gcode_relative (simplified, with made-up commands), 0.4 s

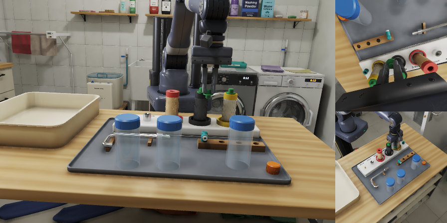R 627 -39 162, 1 0 -100, -25 -97 0, 14. Camera 1370 -334 318, -93 22 -28, 22 98 3

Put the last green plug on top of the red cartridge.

G91 G1 X-56.4 Y-65.3 Z24.0 A0.0 B0.0 C0.0 S0.0
